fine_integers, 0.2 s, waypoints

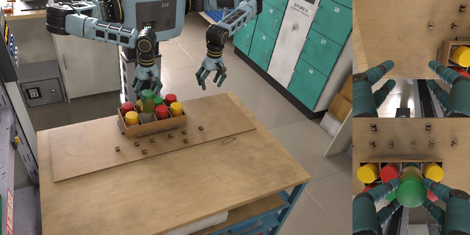R 443 -175 193, 0 0 -100, -6 -100 0, 32, tips 19 -24 130, 19 24 130, -19 23 131, -19 -23 131. L 457 106 180, 0 0 -100, -6 -100 0, 55, tips 18 35 131, 19 -36 131, -19 -36 131, -19 36 131. Base. Camera 1295 -497 855, -67 36 -65, 43 90 5
44316,-17547,19336,31398,-963,-43,3183,1886,-2390,12992,1857,2414,13045,-1857,2315,13056,-1857,-2330,13073,45719,10632,18012,31378,-954,27,5481,1847,3537,13135,1857,-3565,13073,-1857,-3555,13104,-1857,3561,13106,0,0,0

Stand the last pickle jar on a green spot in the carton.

44241,-17625,18277,31402,-965,-38,1700,1808,-532,12310,1857,-674,11652,-1857,-680,11664,-1857,728,11680,45705,10641,18018,31380,-953,31,5541,1852,3532,13140,1857,-3611,13069,-1857,-3536,13108,-1857,3550,13112,-8,-19,-1
